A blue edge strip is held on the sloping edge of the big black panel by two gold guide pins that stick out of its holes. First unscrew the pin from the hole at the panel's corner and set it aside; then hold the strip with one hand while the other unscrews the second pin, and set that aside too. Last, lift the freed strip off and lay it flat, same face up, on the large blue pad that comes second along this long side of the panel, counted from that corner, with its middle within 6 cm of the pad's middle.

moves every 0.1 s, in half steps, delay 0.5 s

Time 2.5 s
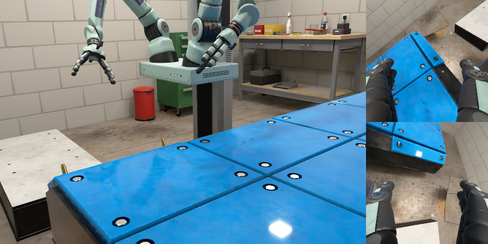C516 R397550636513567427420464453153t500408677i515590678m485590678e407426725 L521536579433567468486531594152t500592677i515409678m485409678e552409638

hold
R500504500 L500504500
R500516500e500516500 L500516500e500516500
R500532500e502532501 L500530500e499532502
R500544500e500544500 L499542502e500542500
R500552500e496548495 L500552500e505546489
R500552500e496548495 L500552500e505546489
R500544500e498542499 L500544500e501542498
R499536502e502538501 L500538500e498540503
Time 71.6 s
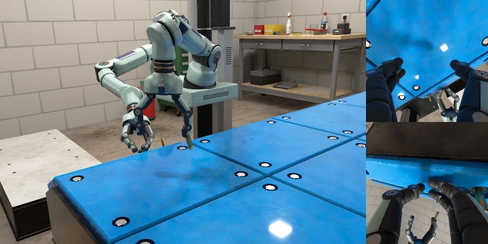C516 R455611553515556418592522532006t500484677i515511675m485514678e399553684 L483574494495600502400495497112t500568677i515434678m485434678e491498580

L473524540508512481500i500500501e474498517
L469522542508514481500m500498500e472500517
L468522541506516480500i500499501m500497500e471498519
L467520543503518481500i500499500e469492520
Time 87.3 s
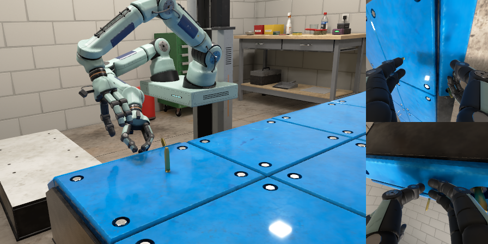C516 R455611553515556418592522532006t500484677i515511675m485514678e399553684 L440582528537585463449552569113t500568677i515432679m485433678e476479599

L494564520496500495500e474540502
L504558505498500496500e483536496
L508552496
L514544486
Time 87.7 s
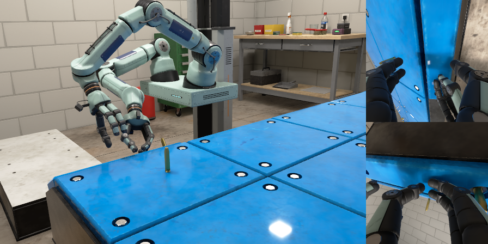C516 R455611553515556418592522532006t500484677i515511675m485514678e399553684 L434596538542580458453559565113t500568677i515432679m485433678e465487604

L518538481
L516532480
L513528485
L511522488
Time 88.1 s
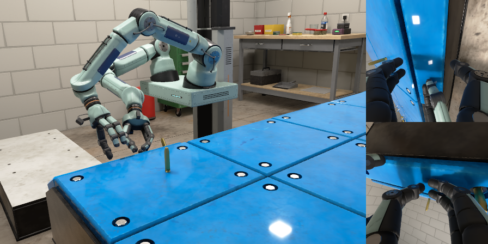C516 R455611553515556418592522532006t500484677i515511675m485514678e399553684 L434608541545578456455562564113t500568677i515432679m485433678e461495603

L509516489
L506510492
L503508495t500499500m500502500
Lt500496500i500503500m500505500
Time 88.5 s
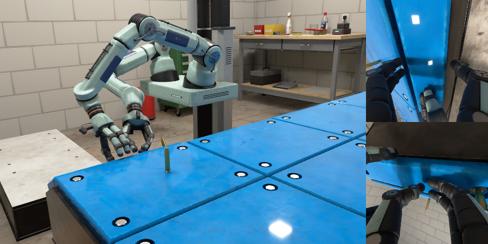C516 R455611553515556418592522532006t500484677i515511675m485514678e399553684 L437614537545578456455562564113t500568677i515432679m485433678e461499600

Lm500505500
Li500503500m500505500
Lt500498500i500498500m500501500
Lt500498500m500499500
